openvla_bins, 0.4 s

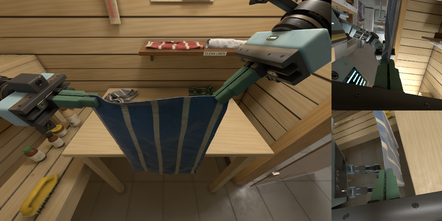R 113 -29 222, -64 64 42, -1 -55 83, 2. L -153 -21 230, 100 5 6, 0 -74 68, 2. Base. Head 0 42. Camera 1263, 0 -74 -67

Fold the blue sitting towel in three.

127 164 169 125 130 126 0 127 164 167 128 128 128 0 128 128 128 128 128
